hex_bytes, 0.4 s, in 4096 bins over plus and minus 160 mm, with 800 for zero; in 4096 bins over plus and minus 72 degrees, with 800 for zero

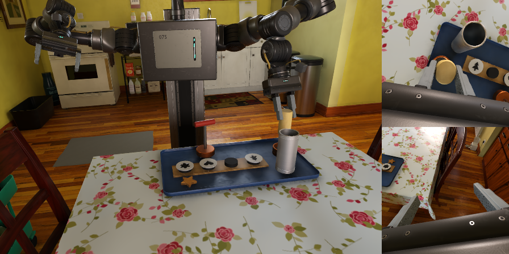R -460 141 901, 14 58 -80, -86 -32 -39, 110. L 293 313 780, 12 91 -41, -96 0 -28, 37. Base. Camera 458, -2 40 92, 100 4 0

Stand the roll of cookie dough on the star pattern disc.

80080080080080080000077B7DD9467F37F8807AD0800800800
